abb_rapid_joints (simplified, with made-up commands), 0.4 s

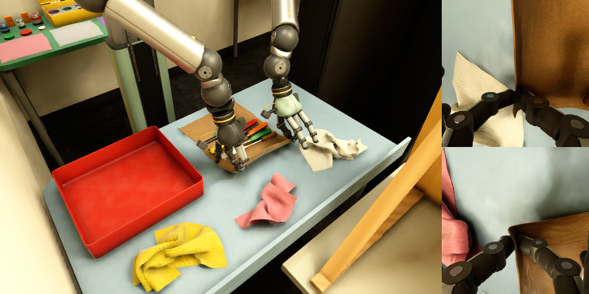R joints 69 7 -116 52 -39 -14 -41, 657 -57 55, 34 6 -94, -94 3 -34, 0, tips 0 -9 145, 23 84 143, 0 6 148, -23 77 145. L joints 58 23 -97 62 -34 -30 114, 659 164 41, 44 0 -90, -90 4 -44, 0, tips 0 9 144, 23 -78 145, 0 -6 145, -23 -77 145. Torso joints 915. Base. Camera 1103 -440 714, -58 41 -70, 60 80 -2
T_ROB_R: MoveAbsJ [68.8,6.6,-115.7,52.2,-39.3,-14.1,-40.8], v10, fine, tool0;
T_ROB_R: g_MoveTo 0.0;
T_ROB_R: Set_thumb [0.0,-8.9,145.4];
T_ROB_R: Set_index [23.0,84.2,143.0];
T_ROB_R: Set_middle [0.0,6.1,147.7];
T_ROB_R: Set_ring [-23.0,77.4,145.0];
T_ROB_L: MoveAbsJ [58.0,23.4,-96.9,61.6,-33.6,-30.1,113.5], v10, fine, tool0;
T_ROB_L: g_MoveTo 0.0;
T_ROB_L: Set_thumb [0.0,8.8,143.8];
T_ROB_L: Set_index [23.0,-78.0,144.9];
T_ROB_L: Set_middle [0.0,-5.9,144.8];
T_ROB_L: Set_ring [-23.0,-77.1,144.9];
Set_torso [914.6];
Set_base [0.0,0.0,0.0];

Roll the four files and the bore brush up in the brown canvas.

T_ROB_R: MoveAbsJ [69.7,7.5,-115.3,54.2,-40.6,-13.8,-40.5], v20, fine, tool0;
T_ROB_R: Set_thumb [0.0,7.3,137.7];
T_ROB_R: Set_index [23.0,89.5,139.2];
T_ROB_R: Set_middle [0.0,-20.5,132.8];
T_ROB_R: Set_ring [-23.0,77.7,144.6];
T_ROB_L: MoveAbsJ [58.4,24.0,-96.2,62.6,-35.0,-30.1,113.9], v20, fine, tool0;
T_ROB_L: Set_thumb [0.0,-3.0,137.9];
T_ROB_L: Set_index [23.0,-78.1,144.8];
T_ROB_L: Set_middle [0.0,11.9,135.7];
T_ROB_L: Set_ring [-23.0,-77.2,144.8];
Set_base [-0.2,0.0,0.0];
